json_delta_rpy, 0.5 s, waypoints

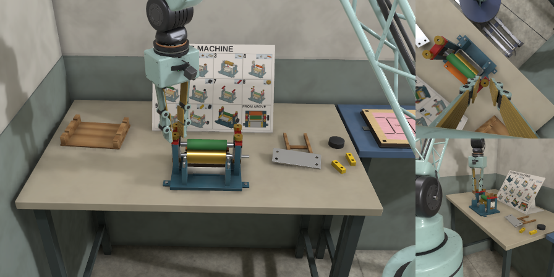R 576 -520 979, 0 0 -100, 81 58 0, 33. Base. Camera 468 509 1627, 1 -84 -55, -100 -2 1

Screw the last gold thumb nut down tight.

{"arm": {"position": {"x": 0.1, "y": -0.1, "z": 0.2}, "rotation": {"roll": 0.0, "pitch": 0.0, "yaw": -25.0}, "grip": 0.07}, "base": {"forward": -0.1, "left": -0.1, "turn_left": 0.0}}
